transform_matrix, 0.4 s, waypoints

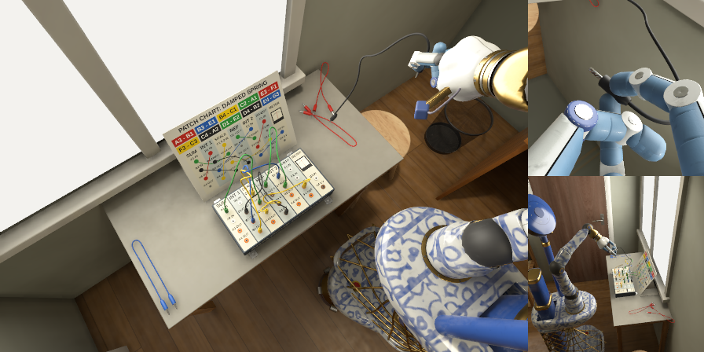R 416 46 550, 67 -29 -69, 64 -27 72, 16, tips 0 28 102, 10 -2 142, -10 -1 143. Base. Camera 263 509 995, 30 -22 -93, -58 -82 1
matrix: 0.390 0.636 0.666 0.416 0.921 -0.265 -0.286 0.046 -0.006 0.724 -0.689 0.550; gripper: 0.016; thumb: 0.000 0.028 0.102; index: 0.010 -0.002 0.142; middle: -0.010 -0.001 0.143
base: 0.000 0.000 0.000

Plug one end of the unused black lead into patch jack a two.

matrix: 0.390 0.637 0.665 0.415 0.921 -0.265 -0.287 0.047 -0.006 0.724 -0.689 0.550; gripper: 0.014; index: -0.009 -0.003 0.132; middle: 0.008 -0.002 0.134
base: 0.000 0.031 0.000
